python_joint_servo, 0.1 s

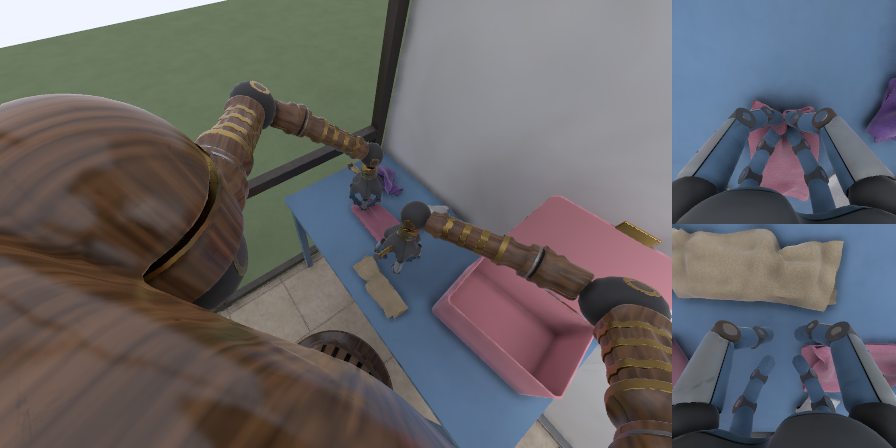R joints 18 65 -107 100 62 -79 63, 522 76 849, 0 0 -100, 90 43 0, 47, tips 0 -34 179, 34 0 179, 0 33 179, -34 0 179. L joints 44 81 -124 85 83 -55 -107, 692 310 819, 0 0 -100, 89 45 0, 13, tips 0 16 179, 16 0 178, 0 -17 177, -16 -1 178. Torso joints 459. Base. Head 35 58. Camera 95 42 1684, 43 30 -85, 57 -82 0
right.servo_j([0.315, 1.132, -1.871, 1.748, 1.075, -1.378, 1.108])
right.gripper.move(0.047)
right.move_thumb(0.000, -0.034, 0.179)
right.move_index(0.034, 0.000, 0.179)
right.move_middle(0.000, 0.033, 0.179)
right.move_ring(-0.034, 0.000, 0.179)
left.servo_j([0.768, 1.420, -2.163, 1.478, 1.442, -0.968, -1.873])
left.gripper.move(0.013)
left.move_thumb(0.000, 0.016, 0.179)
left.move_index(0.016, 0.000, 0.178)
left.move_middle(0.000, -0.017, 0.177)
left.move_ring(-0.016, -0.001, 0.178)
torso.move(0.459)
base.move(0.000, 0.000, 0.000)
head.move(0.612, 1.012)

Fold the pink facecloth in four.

right.servo_j([0.316, 1.132, -1.871, 1.750, 1.075, -1.378, 1.109])
right.gripper.move(0.048)
right.move_middle(-0.001, 0.033, 0.179)
left.servo_j([0.779, 1.443, -2.156, 1.511, 1.451, -0.980, -1.862])
left.gripper.move(0.001)
left.move_thumb(0.000, 0.008, 0.175)
left.move_index(0.005, 0.000, 0.173)
left.move_middle(0.000, -0.009, 0.173)
left.move_ring(-0.006, 0.000, 0.172)
head.move(0.611, 1.012)
